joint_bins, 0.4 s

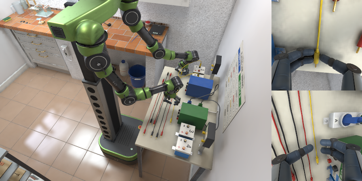R joints -37 14 81 13 -113 38, 461 67 64, 32 1 -95, 95 4 32, 16, tips 0 -17 130, 12 16 130, -12 16 131. L joints 31 26 51 -20 -112 -31, 455 492 -1, 0 0 -100, -100 -3 0, 12, tips 0 15 128, 12 -15 130, -12 -15 130. Torso joints 777. Base. Camera 515 -781 1180, -26 60 -76, 94 35 -4

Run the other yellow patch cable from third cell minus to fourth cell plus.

128 128 128 128 128 128 31 128 128 128 128 128 128 128 128 128 128 128 128 128 128 128 0 128 124 125 128 131 126 128 131 126 128 128 128 128
